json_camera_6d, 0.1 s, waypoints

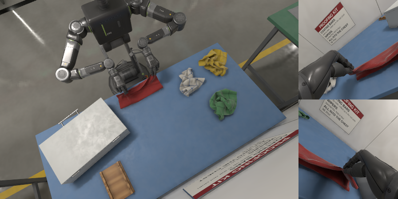R -167 -53 1201, 27 72 64, 38 53 -76, 0, tips 15 40 126, 23 49 125, 8 50 127, -10 43 56, -22 42 51. L 31 -186 1217, 24 66 71, -42 -59 69, 0, tips 15 -41 126, 26 -47 125, 7 -50 127, -10 -43 56, -22 -42 51. Base. Camera 2019, -6 -38 -92
{"right": {"position": [-0.167, -0.053, 1.201], "rotation": [0.883, -0.450, 0.130, 0.382, 0.530, -0.757], "gripper": 0.000, "thumb": [0.015, 0.040, 0.126], "index": [0.023, 0.049, 0.125], "middle": [0.008, 0.050, 0.127], "ring": [-0.010, 0.043, 0.056], "little": [-0.022, 0.042, 0.051]}, "left": {"position": [0.031, -0.186, 1.217], "rotation": [-0.877, 0.462, -0.133, -0.416, -0.591, 0.692], "gripper": 0.000, "thumb": [0.015, -0.041, 0.126], "index": [0.026, -0.047, 0.125], "middle": [0.007, -0.050, 0.127], "ring": [-0.010, -0.043, 0.056], "little": [-0.022, -0.042, 0.051]}, "base": [0.000, 0.000, 0.000]}

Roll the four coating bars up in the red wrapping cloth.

{"right": {"position": [-0.169, -0.059, 1.210], "rotation": [0.884, -0.450, 0.128, 0.378, 0.524, -0.763], "gripper": 0.001, "thumb": [0.018, 0.074, 0.111], "index": [0.019, 0.034, 0.118], "middle": [0.004, 0.033, 0.117], "ring": [-0.010, 0.042, 0.056], "little": [-0.021, 0.041, 0.051]}, "left": {"position": [0.025, -0.193, 1.236], "rotation": [-0.877, 0.463, -0.131, -0.427, -0.624, 0.654], "gripper": 0.001, "thumb": [0.018, -0.076, 0.110], "index": [0.019, -0.034, 0.119], "middle": [0.004, -0.033, 0.117], "ring": [-0.010, -0.043, 0.056], "little": [-0.021, -0.041, 0.051]}, "base": [0.000, 0.000, 0.000]}
